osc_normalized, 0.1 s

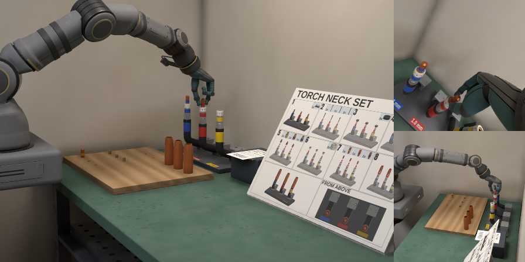R 678 99 193, 5 4 -100, 100 3 5, 8, tips 13 24 104, 14 51 105, 6 38 58. Base. Camera -169 -1265 396, 51 84 -18, 86 -52 1

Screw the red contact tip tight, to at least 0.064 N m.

[0.000, 0.000, 0.000, 0.000, 0.000, 0.000, 0.91, -0.019, 0.014, -0.001, 0.015, -0.012, -0.002, 0.000, 0.000, 0.000, 0.000, 0.000, 0.000]
